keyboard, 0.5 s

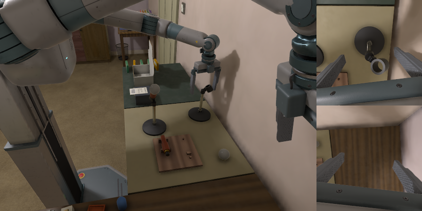R 248 263 199, 28 96 -4, -5 -3 -100, 128. L 251 535 903, 0 100 0, 95 0 32, 128. Base. Camera 1494, 0 58 81, 100 0 0

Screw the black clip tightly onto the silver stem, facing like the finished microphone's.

L> q18 x35
